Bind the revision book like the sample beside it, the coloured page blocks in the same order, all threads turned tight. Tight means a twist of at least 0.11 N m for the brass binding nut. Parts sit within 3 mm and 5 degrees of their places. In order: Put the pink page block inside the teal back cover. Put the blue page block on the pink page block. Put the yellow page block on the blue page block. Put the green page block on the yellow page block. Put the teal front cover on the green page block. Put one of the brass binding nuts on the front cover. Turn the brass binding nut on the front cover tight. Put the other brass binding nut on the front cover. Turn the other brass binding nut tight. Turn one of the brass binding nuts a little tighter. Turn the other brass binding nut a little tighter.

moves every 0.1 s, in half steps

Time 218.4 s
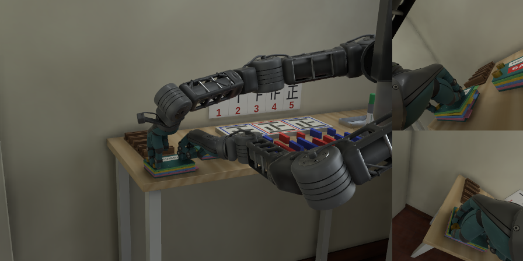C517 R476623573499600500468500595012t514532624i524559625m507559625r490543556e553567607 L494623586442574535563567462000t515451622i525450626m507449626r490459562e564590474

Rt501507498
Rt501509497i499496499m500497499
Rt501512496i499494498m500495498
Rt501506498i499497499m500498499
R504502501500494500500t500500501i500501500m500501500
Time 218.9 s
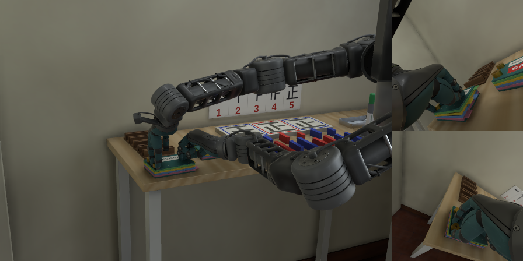C517 R476623573500600500475500597012t515532624i524559624m506559624r490543556e553567606 L494623586442574535563567462000t515452622i525450626m507449626r490459562e564590474

R504500501500490500500t500498500i500503500m500503500
R504500501501488498500t500496500i500504500m500505500
R502500501501470498500t500494499i500506500m500507500r500499502e495492541
R500500500500434500500t500495500i500506501r500499505
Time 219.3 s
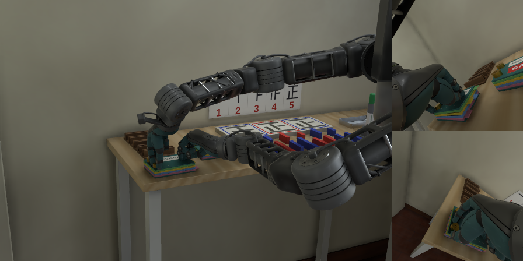C517 R476623573500600500468500595019t515529624i524563624m506563624r490543556e553566611 L494623586442574535563567462000t515451622i525450626m507449626r490459562e564590474

R502500501500408500500t500497500i500503501m500503501r500499505
R504500501500396500500r500499506
R503500497499392502500r500499505e516492612
R503500497497392501500m500501500r500499504
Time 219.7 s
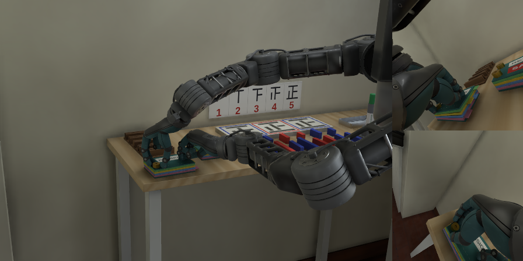C517 R476623573500600501415500553027t515525624i524567625m506567625r490541563e554565635 L494623586442574535563567462000t515451622i525450626m507449626r490459562e564590474

R503498499498394499500t500501500i500501500
R500498500500398500500e524494569
R498498499499404502500e516486547
R498496499497414501500
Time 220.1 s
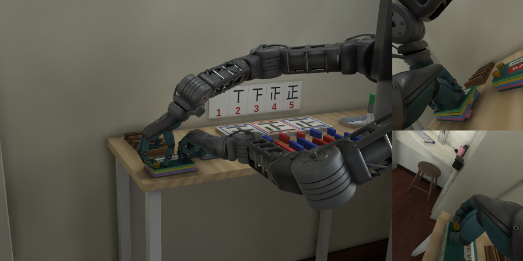C517 R477623573500600501405500470027t515526624i524568626m506568625r490540565e559564649 L494623586442574535563568462000t515452622i525450626m507449626r490459562e564590474

R500498500497424501500
R498500499497428501500
R499502497499428502500
R501502498499428502500
